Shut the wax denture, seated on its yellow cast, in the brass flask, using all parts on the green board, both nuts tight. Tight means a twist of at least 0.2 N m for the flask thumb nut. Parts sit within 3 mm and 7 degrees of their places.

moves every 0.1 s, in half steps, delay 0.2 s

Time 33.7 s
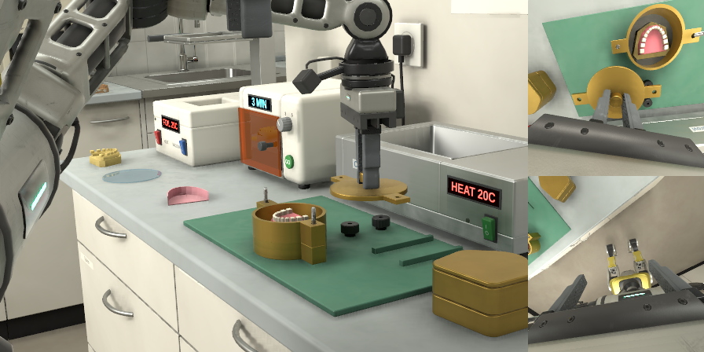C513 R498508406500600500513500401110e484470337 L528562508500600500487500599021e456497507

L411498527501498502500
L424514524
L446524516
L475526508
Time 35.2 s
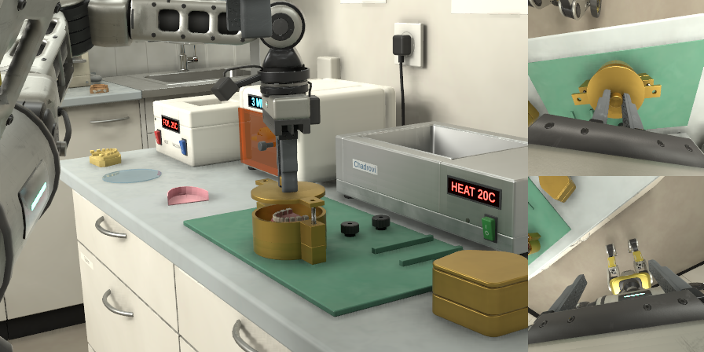C513 R498508406500600500513500401110e484470337 L506567515500600500486500599021e434507515

L500504500
L500502500
hold
hold
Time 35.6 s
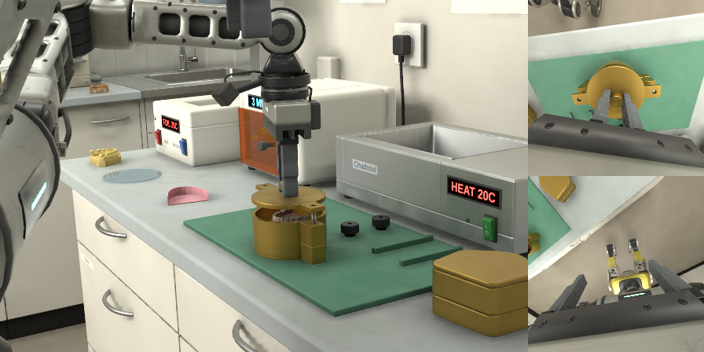C513 R498508406500600500513500401110e484470337 L506569515500600500485500599021e434508516

L499496498
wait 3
L500508500
L500518500
L499516498
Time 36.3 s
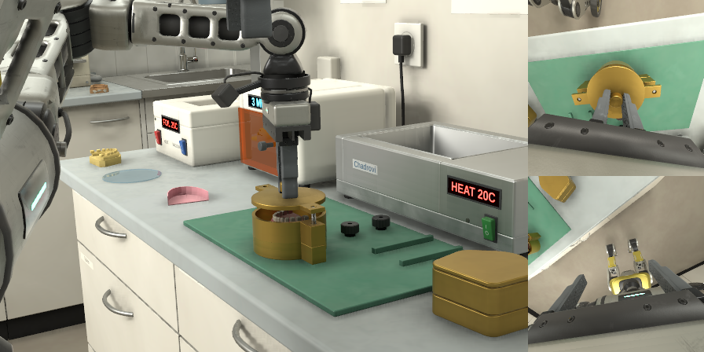C513 R498508406500600500513500401110e484470337 L506569515500600500485500599021e434508516

L500506497
L502502499
hold
L500502500
